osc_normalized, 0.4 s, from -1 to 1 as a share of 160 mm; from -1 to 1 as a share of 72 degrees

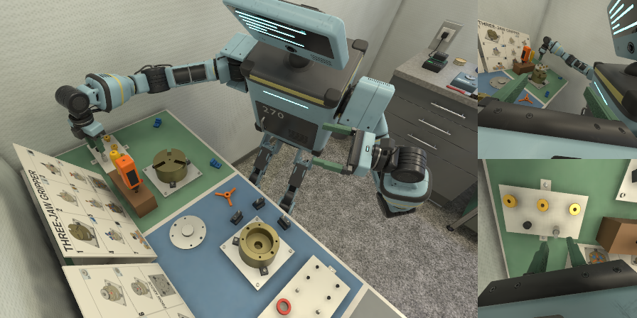R 586 -535 99, 0 0 -100, -8 100 0, 36. L 339 187 326, 16 -98 -7, -96 -17 23, 110. Base. Camera 879 233 771, -60 -33 -73, -53 84 5

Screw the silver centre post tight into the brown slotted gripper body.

[-0.034, -0.014, -0.240, 0.000, 0.000, 0.000, 0.35, 0.000, 0.000, 0.000, 0.000, 0.000, 0.000, -1.00, 0.000, 0.000, 0.000]
